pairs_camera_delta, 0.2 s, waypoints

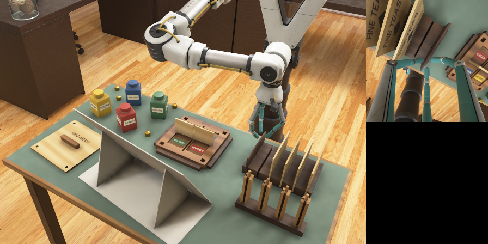R 272 40 1222, -1 78 62, -86 -32 40, 25, tips 0 -19 199, 16 9 200, -16 9 199. Base. Camera 1691, 0 -78 -62

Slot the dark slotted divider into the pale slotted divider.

position x=+0 y=+2 z=+1 rotation rx=+0.1 ry=+0.0 rz=-0.1 grip=+1 thumb thumb_x=+0 thumb_y=+0 thumb_z=+0 index index_x=+0 index_y=+0 index_z=+0 middle middle_x=+0 middle_y=+0 middle_z=+0
